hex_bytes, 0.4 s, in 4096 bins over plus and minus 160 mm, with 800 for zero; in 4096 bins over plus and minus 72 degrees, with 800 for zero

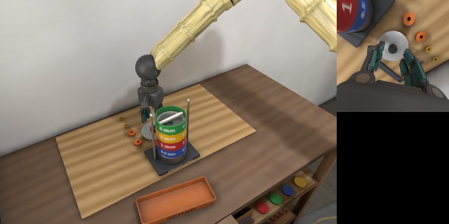R -79 666 731, 0 100 0, -87 0 50, 50. Base. Camera 748, -2 65 76, 100 3 0

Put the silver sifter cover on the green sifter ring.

8097FB9D28008008008D8800800800
